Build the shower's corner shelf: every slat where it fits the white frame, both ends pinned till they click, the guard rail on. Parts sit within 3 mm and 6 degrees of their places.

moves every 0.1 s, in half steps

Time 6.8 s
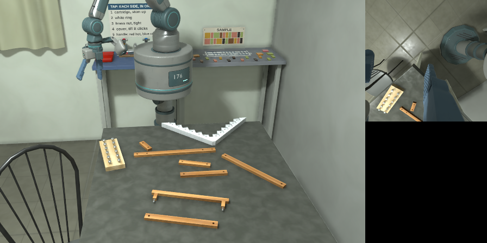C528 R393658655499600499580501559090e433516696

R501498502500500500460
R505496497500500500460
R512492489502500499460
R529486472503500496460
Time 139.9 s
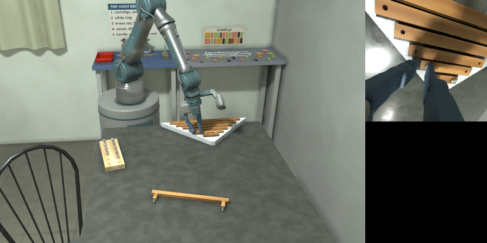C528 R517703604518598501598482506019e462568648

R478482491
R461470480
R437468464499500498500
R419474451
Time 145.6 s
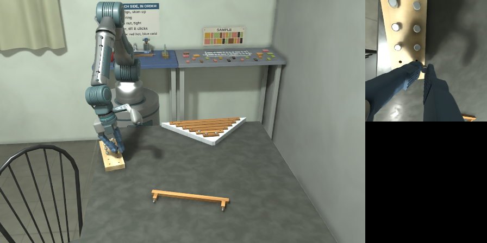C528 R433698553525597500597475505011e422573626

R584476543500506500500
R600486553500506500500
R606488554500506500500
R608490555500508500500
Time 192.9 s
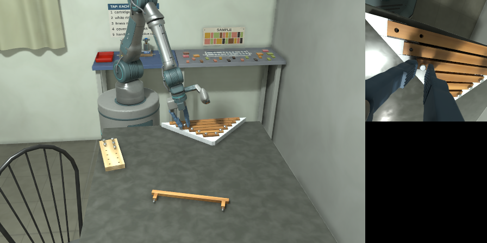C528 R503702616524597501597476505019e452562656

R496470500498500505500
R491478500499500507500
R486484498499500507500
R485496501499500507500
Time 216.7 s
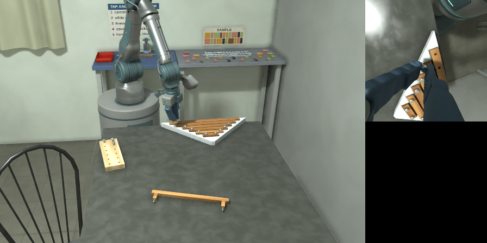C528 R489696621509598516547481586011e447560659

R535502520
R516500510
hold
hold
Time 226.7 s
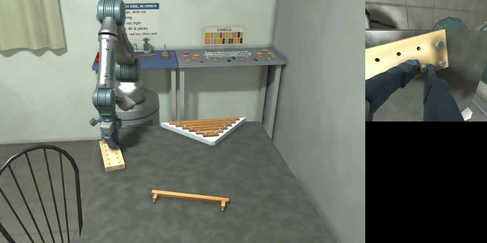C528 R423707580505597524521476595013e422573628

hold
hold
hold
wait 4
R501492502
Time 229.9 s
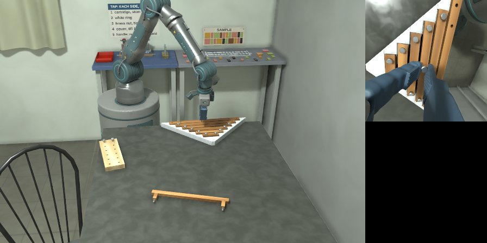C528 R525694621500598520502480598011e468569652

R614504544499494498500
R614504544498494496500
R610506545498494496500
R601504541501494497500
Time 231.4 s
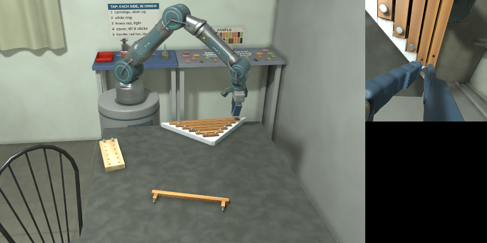C528 R563696635500598520495480598011e490582656

hold
R496496500
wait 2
R496500502
R496504502
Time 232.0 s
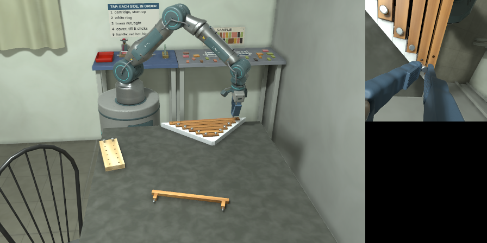C528 R562696635500598520495480598011e489582656

R497508504501500502500
R497510504
R497510504503500501500
R496510502503500501500
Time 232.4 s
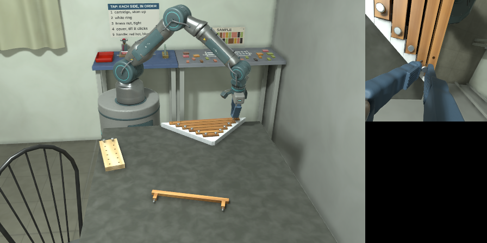C528 R562699635499598521495479598011e491583656

R498508501503500501500
R498508501
R498508501
R496510502
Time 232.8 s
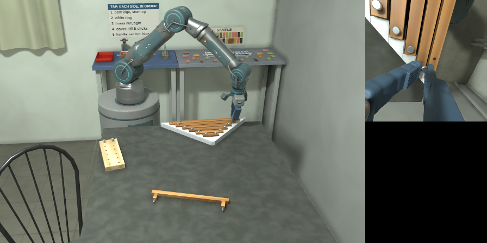C528 R562701635499598522495478597011e492585655

R498508501
R498504501
hold
hold
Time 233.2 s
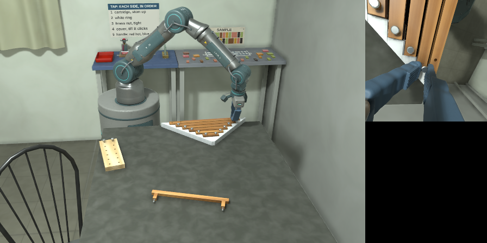C528 R562702636499598522495478597011e492585655

R498498501
R498504501
R496510502
R496512500
R496512500
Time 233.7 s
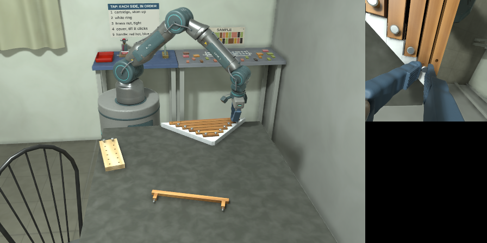C528 R562704635499598522495478597011e493586654

hold
R496502502500500500510
R495500503500500500508
hold
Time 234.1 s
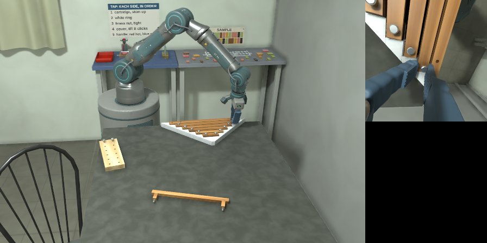C528 R562705636499598522495478597021e493586654

R496500500
hold
hold
hold
hold
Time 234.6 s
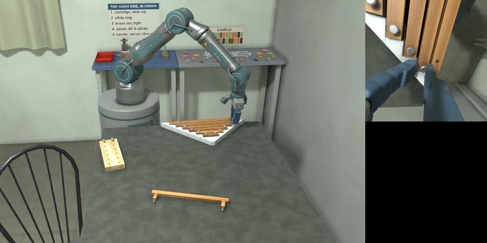C528 R562705636499598522495478597019e493586654

R496486502498500501500
R496472502496500500500
R498464501
R496468497496500497500
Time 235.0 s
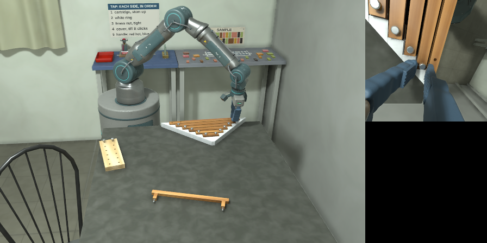C528 R562701636499598520495480598019e491584656

R498478492496500497500
R499484489495500498500
R498494487496500500500
R499502489
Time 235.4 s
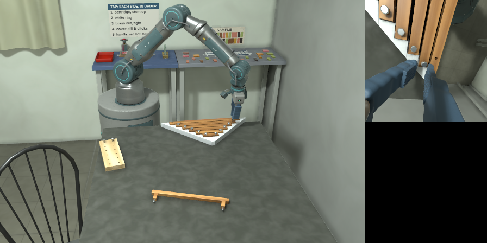C528 R562698634500598518495482598019e490583656

R498510492497500499500
R499514498
R495516503
R496514504500500500500
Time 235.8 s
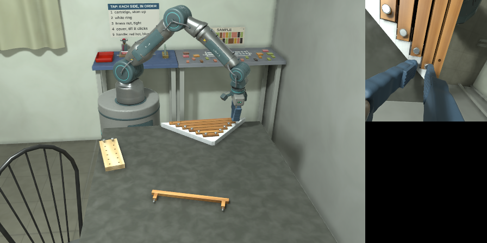C528 R562701633500599516495484599019e491584655

R495514503
R495518503
R495516503
R493514504
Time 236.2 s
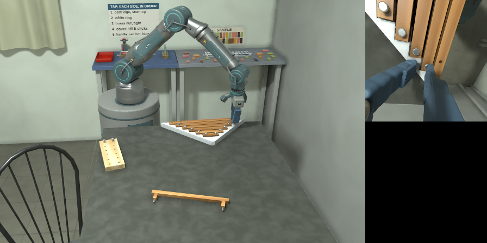C528 R562703633501599516495484599019e492584655

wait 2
R493506504
R489496501
R476484496
R457472490500502500500
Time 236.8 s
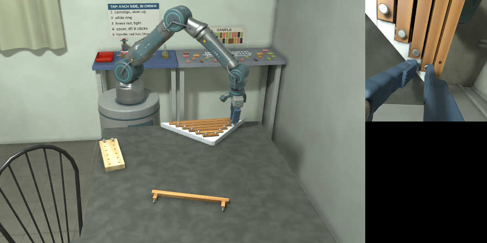C528 R561702633500599516495484599019e490583655

R433468482502504499500
R413474474502504499500
R396484467503506501500
R388488465501506502500
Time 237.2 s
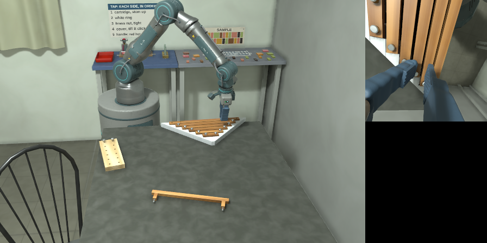C528 R548698629501599517497483598019e480575654

R384492465501506502500
R384492465501504502500
R385492464501504502500
R385492464501506502500
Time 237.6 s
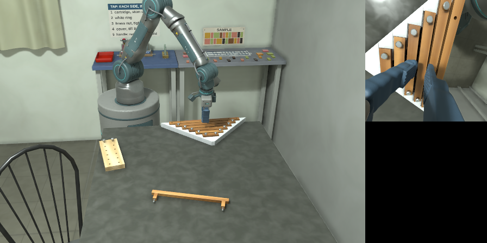C528 R522697621502598518501482598019e467569653

R384492465501506502500
R384492465501506502500
R385492464501506502500
R385494464501506502500
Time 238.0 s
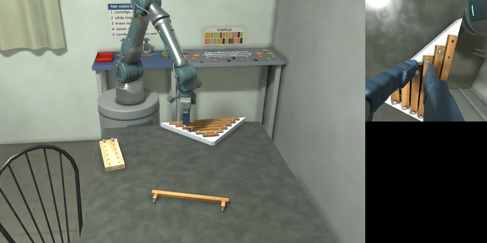C528 R500696614503598519506481598019e455564652

R385496464501504502500
R384498465501504502500
R385500464501506502500
R385502464502506504500
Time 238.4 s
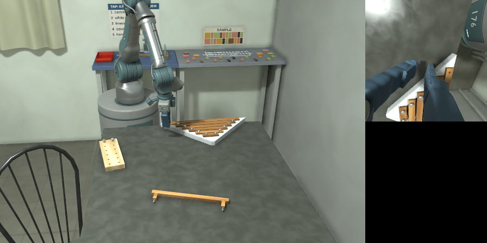C528 R477696606504598520509479597019e444562650

R385502464502506504500
R385504464501504502500
R385504464501504502500
R385504464501504502500
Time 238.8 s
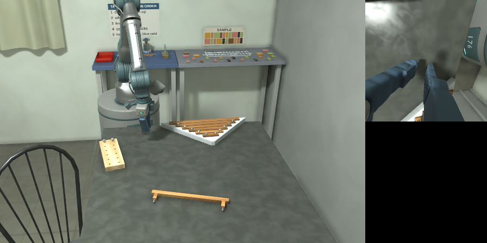C528 R457696600505598521512478597019e436563646

R385504464501506502500
R385504464501506502500
R385504462502506504500
R387504463502506504500
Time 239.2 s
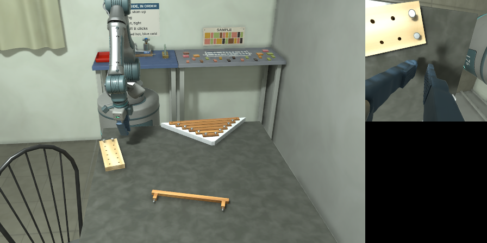C528 R431698592506597523517477596019e426564641

R396504467
R412504472501504502500
R436502480
R459500485499502503500
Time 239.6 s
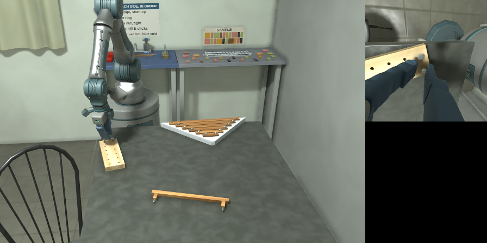C528 R413699587506597524520476595019e418567636

R481498494
hold
hold
hold
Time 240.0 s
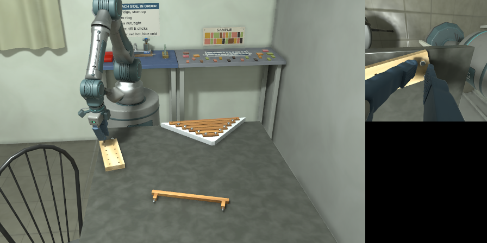C528 R411699586506597523520476595019e417568636

hold
hold
R504498503
hold
hold
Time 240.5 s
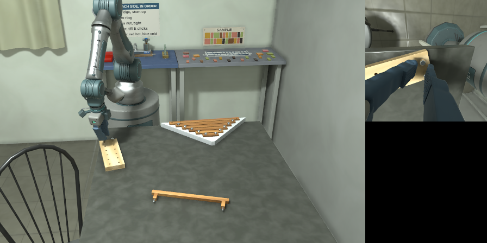C528 R411699586505597523520476595019e418568636

hold
R500506504
R501516506
R501530506
R502536504
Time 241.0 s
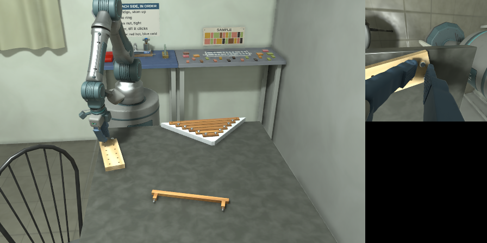C528 R411702586505597523520476595019e417569634

R502530504
R501516502
R499504503
hold
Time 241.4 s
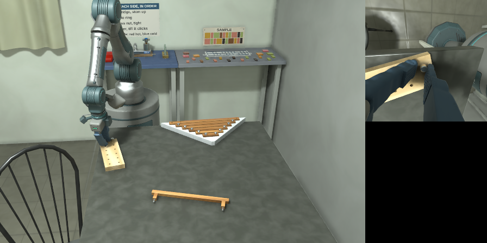C528 R411707586505597523520476595019e417571631

hold
R501498502500500500481
hold
hold
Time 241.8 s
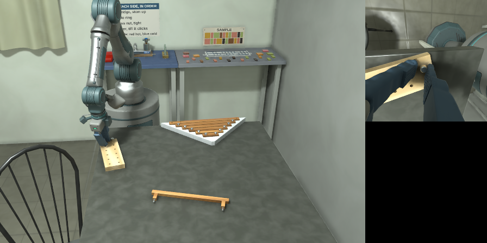C528 R411707586505597523520476595019e417571631

hold
hold
R501498502
hold
hold
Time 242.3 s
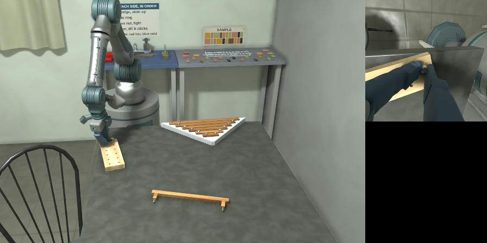C528 R411707586505597523520476595011e417571631

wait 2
R501490502
R501482502
R501468502
R504458504
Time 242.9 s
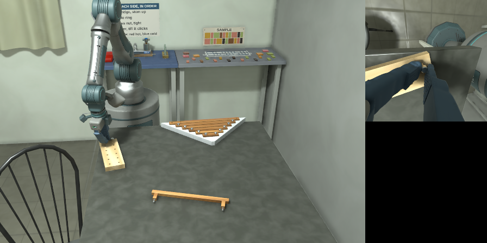C528 R411705586505597523520476595011e417570632

R515450512
R533452521
R556462537498500501500
R578474548
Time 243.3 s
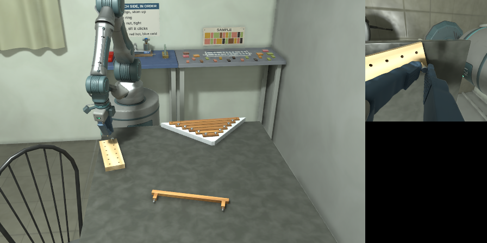C528 R417696590505597523520477595011e421565641

R594484558
R602488561499500498500
R604490564
R605490566499500498500
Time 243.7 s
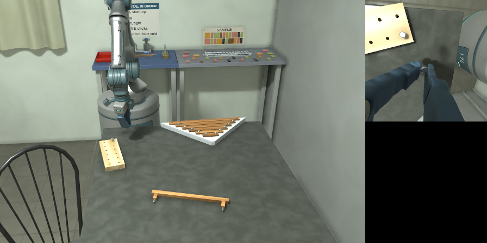C528 R437693601504598522520478595011e429560651

R604494564499500498500
R606500563
R606504563498502496500
R606508563
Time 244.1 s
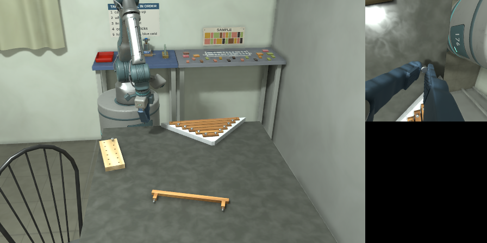C528 R458693613504598520520479596011e435558659

R604508564498500496500
R603510562499500498500
R596508557
R583508550
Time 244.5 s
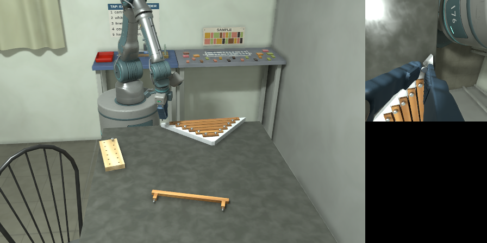C528 R478695626504598519521481596011e442558662

R561504537
R539502523
R519500511499500498500
hold
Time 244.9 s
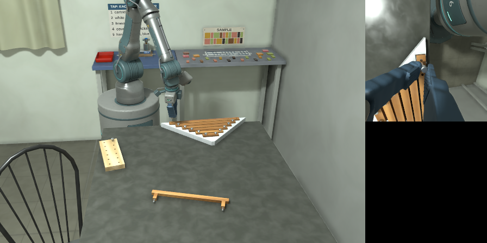C528 R487696631504598519520480596011e446559663

hold
hold
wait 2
R496500500
hold
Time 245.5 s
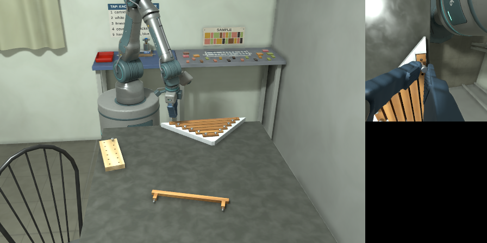C528 R487696631505598519520481596011e446559663

hold
hold
hold
R498502501502500499500
R499506503504500498500
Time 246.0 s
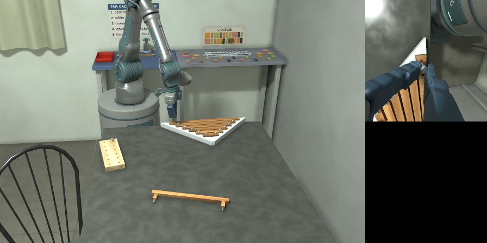C528 R487697631505598520520480596011e446559663

R499510503504500500500
R499510503504500500500
R499510503504500500500
R499510503504500498500
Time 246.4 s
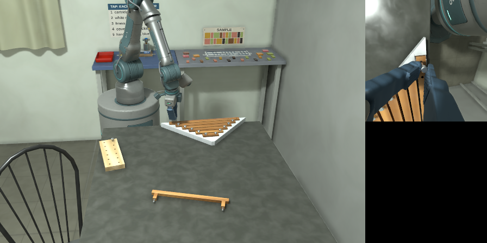C528 R487699631505597522520477595011e448560660

R499510503
R496510502
R498510501
R498510501
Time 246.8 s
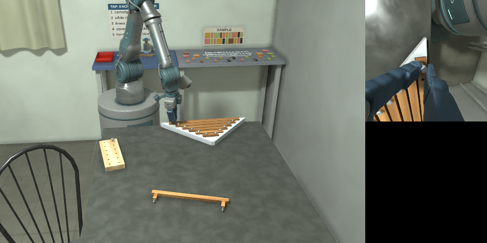C528 R487702631505597523520476595011e449561658

hold
hold
hold
R498504501
R498510501
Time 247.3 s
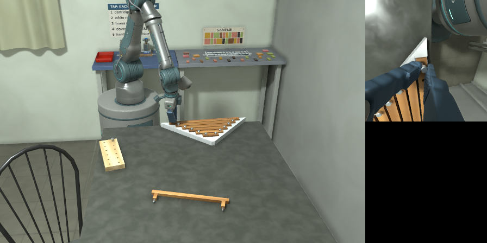C528 R487703631505597523520476595011e450561657

R498512501
R498510501
R498506501
R498502501500500500510
